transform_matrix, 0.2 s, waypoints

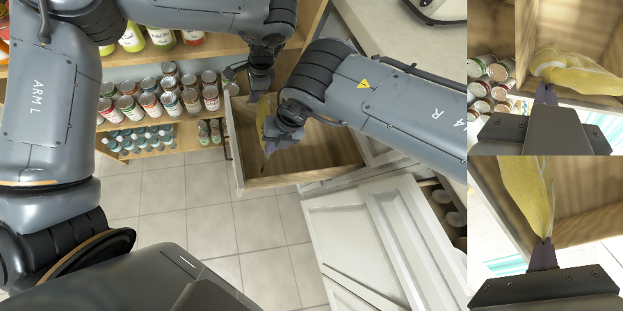R 433 36 740, -15 5 -99, 48 -87 -12, 2. L 572 170 748, 4 4 -100, -79 -61 -6, 3. Base. Head 31 69. Camera 208 29 1185, 31 19 -93, 52 -85 0
right matrix: 0.864 0.480 -0.150 0.433 0.492 -0.869 0.055 0.036 -0.104 -0.121 -0.987 0.740; gripper: 0.002
left matrix: 0.613 -0.789 0.045 0.572 -0.790 -0.611 0.040 0.170 -0.005 -0.060 -0.998 0.748; gripper: 0.003
base: 0.000 0.000 0.000
head: 0.548 1.201

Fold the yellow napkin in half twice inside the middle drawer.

right matrix: 0.862 0.477 -0.173 0.420 0.493 -0.868 0.060 0.050 -0.122 -0.137 -0.983 0.728; gripper: 0.005
left matrix: 0.619 -0.785 0.031 0.562 -0.785 -0.617 0.063 0.186 -0.031 -0.063 -0.998 0.734; gripper: 0.005
